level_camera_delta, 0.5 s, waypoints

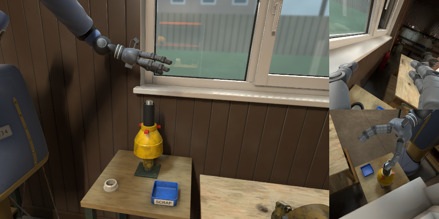R -7 97 882, 94 32 8, 18 -29 -94, 140, tips 0 -82 177, 15 80 179, -15 80 179. Base. Camera 1340, 1 31 95, 100 -4 0

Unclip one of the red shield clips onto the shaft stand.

R503525510492499519466t500514499i500478499m500478499 B500500500
